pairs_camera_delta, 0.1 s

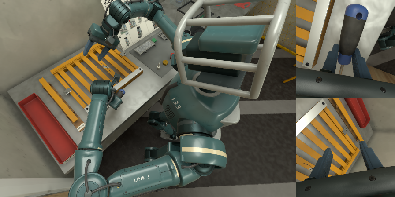R -234 -185 628, -65 58 49, -67 -12 -73, 56. L -169 19 707, -6 25 97, 79 61 -11, 27. Base. Camera 743, 4 -47 -88

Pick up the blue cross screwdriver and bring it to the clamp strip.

R: position x=-2 y=+17 z=-22 rotation rx=-2.3 ry=+2.7 rz=-7.2 | L: position x=-23 y=-16 z=-24 rotation rx=+14.9 ry=-6.0 rz=-6.3 grip=-27 | base forward=+0 left=+0 turn_left=+0.0
